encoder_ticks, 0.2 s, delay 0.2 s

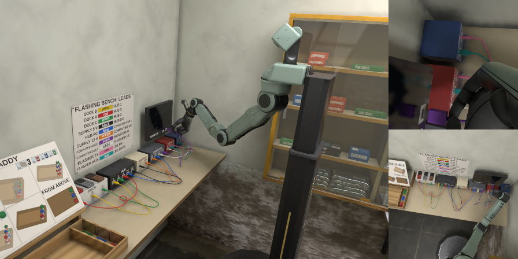R joints 23 40 79 18 -99 95, 774 -167 170, 52 67 -53, 1 -62 -78, 0, tips 22 45 129, 25 63 131, 8 54 78, -14 51 69. Torso joints 604. Base. Camera -286 1391 817, 47 -83 -31, -85 -51 7
2310,2500,2948,2257,924,3129,0,22,45,129,25,63,131,8,54,78,-14,51,69,604,0,0,2048

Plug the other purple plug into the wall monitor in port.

2306,2513,2920,2260,937,3130,0,23,50,127,26,59,129,8,54,78,-14,50,70,604,0,0,2048
